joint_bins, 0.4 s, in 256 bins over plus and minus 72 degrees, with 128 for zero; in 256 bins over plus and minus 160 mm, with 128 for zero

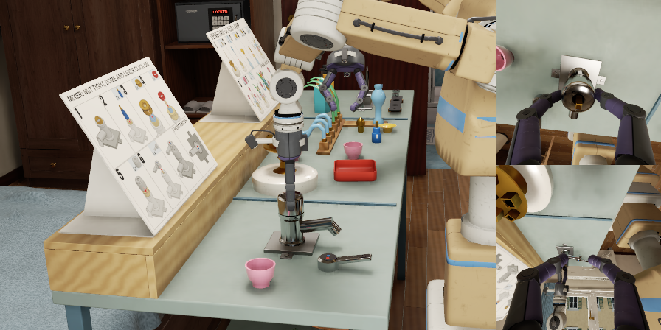R joints 128 58 -122 123 -45 29 -16, 335 -203 220, -1 57 -82, -100 0 0, 30, tips 0 -24 146, 0 23 147. L joints 109 8 -118 91 -64 17 -86, 406 126 101, 0 0 -100, 19 -98 0, 45, tips 0 31 145, 0 -30 146. Torso joints 541. Base. Camera 153 1409 589, 24 -92 -30, -97 -24 -5

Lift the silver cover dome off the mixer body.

128 128 128 128 128 128 128 63 128 128 128 128 128 128 129 128 129 128 127 129 128 60 128 128 128 128 128 128 128 128 128 128
